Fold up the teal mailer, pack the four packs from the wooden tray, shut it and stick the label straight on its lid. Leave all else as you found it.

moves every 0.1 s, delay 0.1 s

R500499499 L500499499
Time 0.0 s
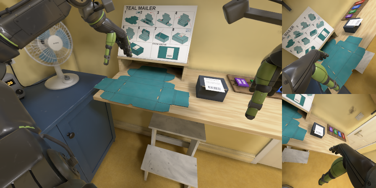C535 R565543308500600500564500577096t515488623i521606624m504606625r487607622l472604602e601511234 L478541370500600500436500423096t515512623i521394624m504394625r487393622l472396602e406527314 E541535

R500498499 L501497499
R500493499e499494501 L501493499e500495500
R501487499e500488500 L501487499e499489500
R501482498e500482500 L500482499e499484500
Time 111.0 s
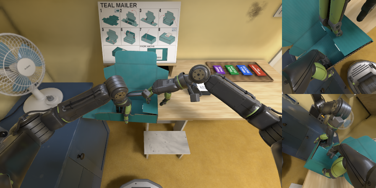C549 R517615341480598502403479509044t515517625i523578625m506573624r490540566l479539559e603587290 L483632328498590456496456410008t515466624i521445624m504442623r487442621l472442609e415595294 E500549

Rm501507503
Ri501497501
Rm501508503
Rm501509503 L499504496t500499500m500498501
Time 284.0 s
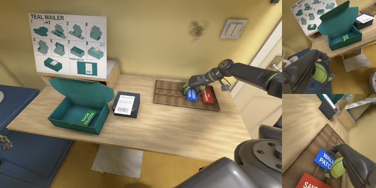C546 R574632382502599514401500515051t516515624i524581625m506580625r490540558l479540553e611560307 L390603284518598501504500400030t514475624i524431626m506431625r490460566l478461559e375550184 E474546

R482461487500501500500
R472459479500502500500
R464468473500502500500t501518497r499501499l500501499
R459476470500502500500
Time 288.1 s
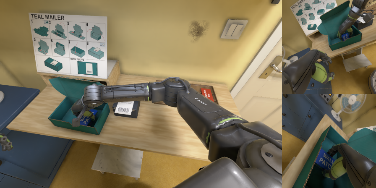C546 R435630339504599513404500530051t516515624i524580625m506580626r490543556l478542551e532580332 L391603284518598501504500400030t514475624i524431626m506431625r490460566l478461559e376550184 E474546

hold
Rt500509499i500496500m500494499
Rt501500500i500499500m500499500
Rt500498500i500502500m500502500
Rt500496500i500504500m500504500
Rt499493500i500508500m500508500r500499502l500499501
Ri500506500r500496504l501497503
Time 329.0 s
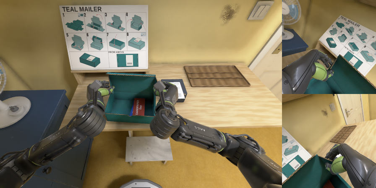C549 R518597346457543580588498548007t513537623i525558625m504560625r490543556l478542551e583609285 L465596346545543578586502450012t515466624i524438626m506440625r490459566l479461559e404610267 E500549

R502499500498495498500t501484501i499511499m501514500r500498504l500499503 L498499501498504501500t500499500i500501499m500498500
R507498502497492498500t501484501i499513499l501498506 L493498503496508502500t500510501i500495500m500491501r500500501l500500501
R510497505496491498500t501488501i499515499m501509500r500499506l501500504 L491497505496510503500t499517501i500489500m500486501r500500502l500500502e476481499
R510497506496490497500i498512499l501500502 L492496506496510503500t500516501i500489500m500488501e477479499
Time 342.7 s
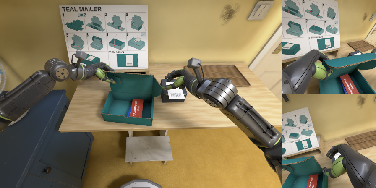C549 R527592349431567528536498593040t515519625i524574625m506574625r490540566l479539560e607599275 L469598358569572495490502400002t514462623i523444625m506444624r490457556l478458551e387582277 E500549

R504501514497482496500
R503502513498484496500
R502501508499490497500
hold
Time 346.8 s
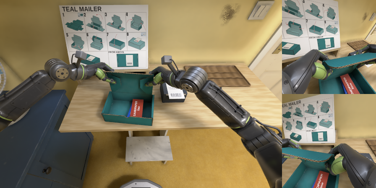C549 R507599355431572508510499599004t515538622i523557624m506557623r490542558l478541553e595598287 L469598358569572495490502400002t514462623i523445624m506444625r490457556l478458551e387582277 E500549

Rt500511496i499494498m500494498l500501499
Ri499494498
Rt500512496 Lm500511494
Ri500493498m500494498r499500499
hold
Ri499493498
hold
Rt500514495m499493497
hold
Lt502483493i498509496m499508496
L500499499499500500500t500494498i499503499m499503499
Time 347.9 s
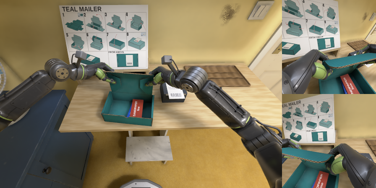C549 R507598355431572508510499599002t515538623i523555624m506556624r489543556l478542551e595598287 L469598358569572495490502400002t514462624i523445624m507445625r490457556l478458551e387582277 E500549

L499499498498500500500t500501500i500499500m500499500
L498500497t500503500i500497500m500497500
L497500496t500505500i500495500m501495500
L496499495t500518500i501484500m500486499r500502504l501502503
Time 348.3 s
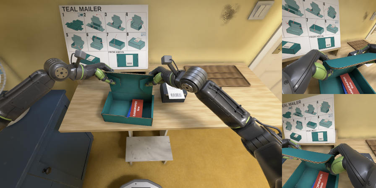C549 R507599355431572507510499599002t515538623i523555624m506556624r489543556l478542551e595598287 L468598358569572494490500400008t514465624i523442625m507441625r490457556l478458551e387582277 E500549

L495499495t501520500i500483500m500483499r500501504l500501503
Rt499514495i499492497l500500499 L495499496t502518499i500487500m499486500r500502507l501502505
L494499496t502511499i500496500m499495501r500500504l500501503
L492499496t501499500r500500503
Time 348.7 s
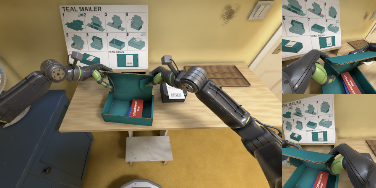C549 R507599355431572508510499599002t514538623i523555624m506556624r489543556l478542551e595598287 L466598356569572494490500400046t515486624i523424625m507424625r490459562l478460556e385581275 E500549

L491499497t500495501r500500502l500500502
L490498498t500494501m500501500r500500502
L490498499r500500502
L492499499t500498500l501500501
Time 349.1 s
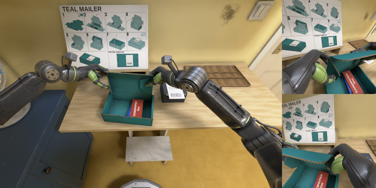C549 R507599355431572508510499599002t514538623i523555624m506556624r489543556l478542551e595598287 L462598355569572494490501400042t515482624i524425625m506425625r490459564l478460558e383580272 E500549

L492499501r500501501
L479492504500502500500l500500501
L467487506500505500500
L472494507500510501500
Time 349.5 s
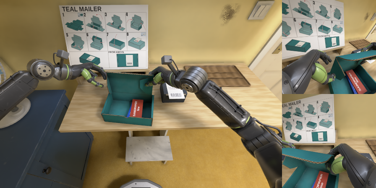C549 R507599355431572507510499599002t514538623i523555624m506555624r489543556l478542551e595598287 L454596357569572492488501401041t515481624i524425625m506425625r490460566l478460559e382579270 E500549

L484506506501515502500
L493513505501517502500
Rt498514495r500501500l501500500 L497516504501518502500
L498517504501518502500
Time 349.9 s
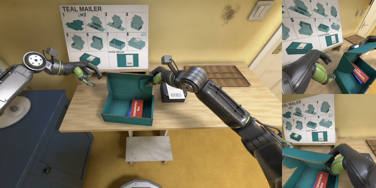C549 R507599355431572508510499599002t514538623i523555624m506555624r489543556l478542551e595598287 L447600359564574478466501406041t515481624i524425625m506425625r490460566l478460559e385580275 E500549

L499518504501518502500
L503522503501518502500
L508526503501517502500
L517532502501515502500
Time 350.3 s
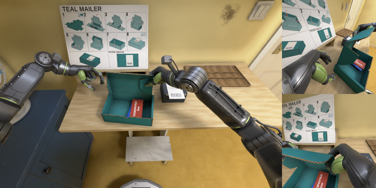C549 R507598355431572508510499599002t514538623i523555624m506555624r490543556l478542551e595598287 L446609360554575462442501419041t515481624i524425625m506425625r490460566l478460559e394582284 E500549

L523533501501511502500
L517521500501506501500
L506506499500502501500
hold
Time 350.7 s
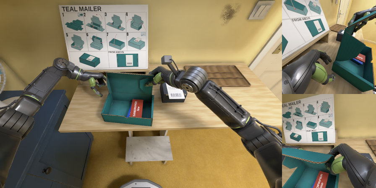C549 R507598354431572507510500599002t514538623i523555624m506555624r490543556l478542551e595598287 L453621361547576455431500428041t515481624i524425625m506425625r490460566l478460559e404586291 E500549

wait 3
L501498499
hold
Rt497515494m500493497
hold
hold
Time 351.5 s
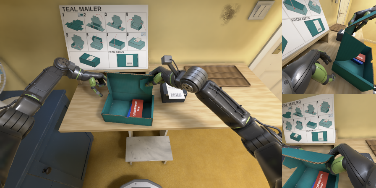C549 R507598354431572508510499599002t514538623i523555624m506555624r490543556l478542551e595598287 L453620361546577455431500428041t515481624i524425625m506425625r490460566l478460559e404585292 E500549

Rt499507498i499496499m500496499
R501499498501499500500t501500500i500499500m499500500
R502499496t500498500i500502500m500502500
R503500495t500496500i500504500m500504500
R503500494t500490500i501511500m500511500r500499502l500499501
R504500495t500477500i501523500m500518500r500498505l501497503
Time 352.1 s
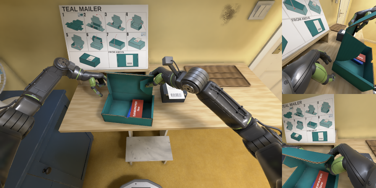C549 R508599353431572507509499600009t514534624i523558625m506558625r490543556l478542551e596598286 L453620361546577455431500428041t515481624i524425625m506425625r490460566l478460559e404585292 E500549

R506499495t501476500i500522500m500521500r500499504l500499504
R506499495t501479499i500512500m500513500r501497504l500499503
R508499495t501495500i500502500m500504500r501498504l501499505
R510499495t500504500
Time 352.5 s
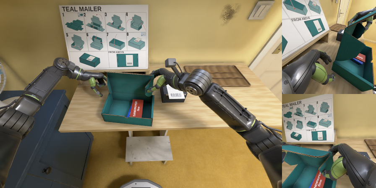C549 R510599352431572507509499600056t515510624i524581625m506580625r490541561l478540554e598598284 L453620361546577455431499428041t515481624i524425625m506425625r490460566l478460559e404585292 E500549

R510499496t500507501r500500502l501500504
R509499498r499500502
R506499499
R506497499r500501501
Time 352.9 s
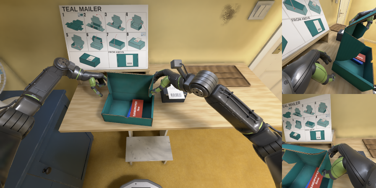C549 R514599351431572507509499600051t515513624i524580625m506579625r490540564l479539559e602598282 L453620361546577455431500428041t515481624i524425625m506425625r490460566l478460559e404585292 E500549

R520487499501501498500r500501501
R532476498502501496500
R524469498505501491500
R509467499508502486500e501477518
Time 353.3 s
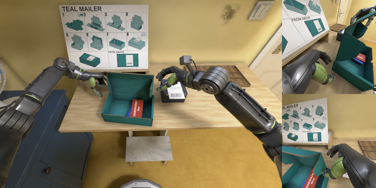C549 R522594351433574509510497599051t515514625i524580625m506579625r490540566l479539560e608593280 L453620361546577455431500428041t515481624i524425625m506425625r490460566l478460559e404585292 E500549

R499468501509503484500
R494469502509503484500
R488471502509503484500
R482472502509503484500
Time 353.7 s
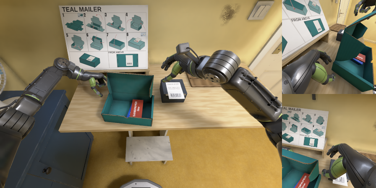C549 R524581352451585522512481598051t515514625i524580625m506579625r490540566l479539560e605584289 L453621361546577455431500428041t515481624i524425625m506425625r490460566l478460559e404585292 E500549

R470475504508503485500
R459478507507502486500
R450483508505502489500
R447488508504501493500e449482525
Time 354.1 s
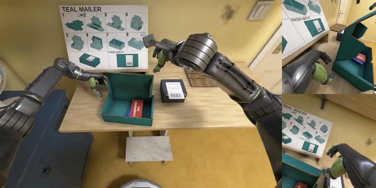C549 R512570355473590535510467594050t515514625i524580625m506579625r490540566l479539560e588575305 L453621361546577455431499428041t515481624i524425625m506425625r490460566l478460559e404585292 E500549

R448493508e451483518
R452496507501500499500 Le499497501
R472498504
R492498500501500500500
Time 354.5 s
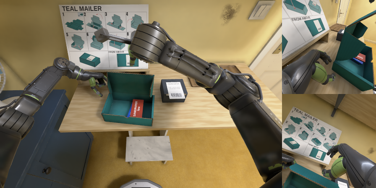C549 R490566358480590538509463593050t515514625i524580625m506579625r490540566l479539560e566567313 L453620361546576455431499428041t515481624i524425625m506425625r490460566l478460559e404585292 E500549

R502499499
hold
hold
hold
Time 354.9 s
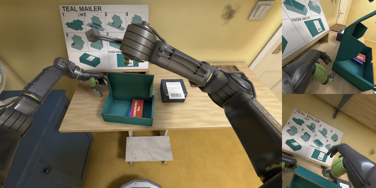C549 R488566359480590539509462592050t515514625i524580625m506579625r490540566l479539560e564567313 L453620361546577455431500428041t515481624i524425625m506425625r490460566l478460559e404585292 E500549

R491504497 L505501497
R483509495 L510503494
R484515494500501501500 L513505493
R489518493499501501500 L513505493
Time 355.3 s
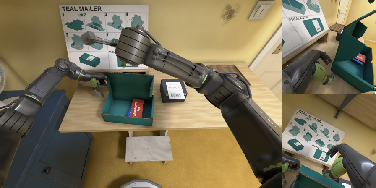C549 R483569358480590538509463592050t515514625i524580625m506579625r490540566l479539560e560568313 L455621360546577455431500428041t515481624i524425625m506425625r490460566l478460559e404586291 E500549

R494517486495500501500 L510503495
R497515477492500501500e496503499
R498515473491500501500e503492502
R498516474491500501500e505488503
